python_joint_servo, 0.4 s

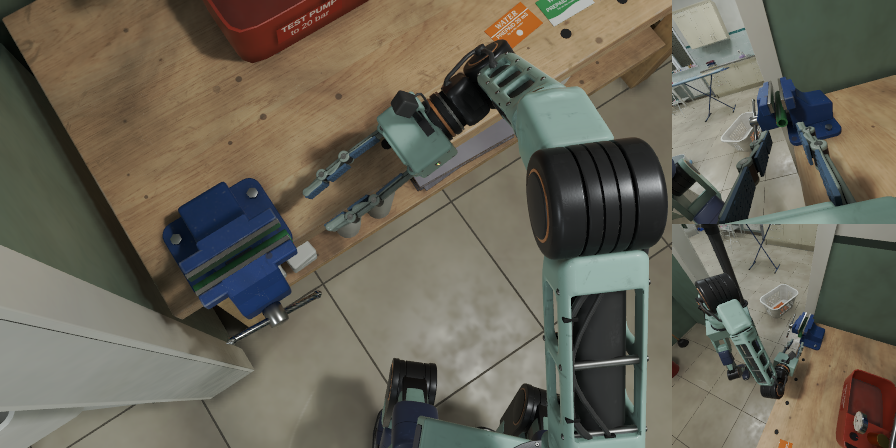R joints -23 48 -7 94 -121 -92 -149, 354 346 959, -66 66 -36, 71 71 -1, 45. Torso joints 324. Camera 109 278 1813, 25 6 -97, 21 -98 -1
arm.servo_j([-0.402, 0.842, -0.130, 1.636, -2.104, -1.612, -2.592])
arm.gripper.move(0.045)
torso.move(0.324)

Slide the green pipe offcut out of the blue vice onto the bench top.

arm.servo_j([-0.451, 0.831, -0.099, 1.709, -2.063, -1.533, -2.612])
